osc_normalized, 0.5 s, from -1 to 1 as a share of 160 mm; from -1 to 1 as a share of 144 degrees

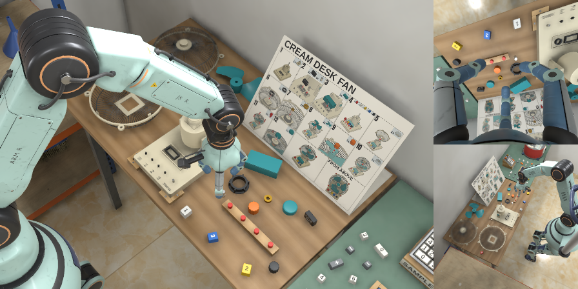R 429 -158 181, 0 0 -100, 72 70 0, 63, tips 0 -47 147, 31 18 147, -31 18 147. Base. Camera 10 -602 1168, 39 43 -81, 74 -67 0

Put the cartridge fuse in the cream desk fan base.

[0.170, 0.133, -0.339, -0.001, 0.000, -0.128, 0.61, 0.000, 0.132, 0.001, -0.057, -0.031, 0.002, 0.056, -0.031, 0.002, 0.000, 0.000, 0.000]
